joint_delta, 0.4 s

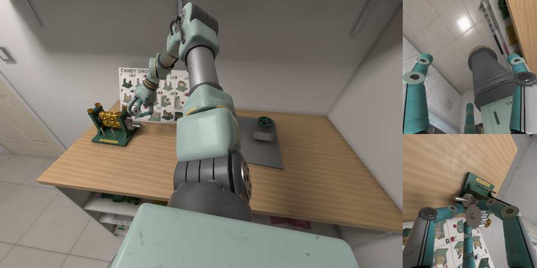R joints -23 120 -30 78 -4 44 107, 448 -642 160, 54 18 -82, 84 -14 52, 38, tips 0 -23 144, 26 10 146, -28 11 146. L joints 129 10 -94 76 -99 128 -68, 452 11 433, 0 0 -100, 0 -100 0, 142, tips 0 82 147, 71 -41 147, -71 -41 147. Torso joints 402. Base. Head -80 42. Camera 40 -86 583, 13 -73 -67, -98 -18 0

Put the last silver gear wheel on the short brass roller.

R454464539494503465492485t500500500i488498496m513498496 L500499500499500500500500 B500500500 E500500
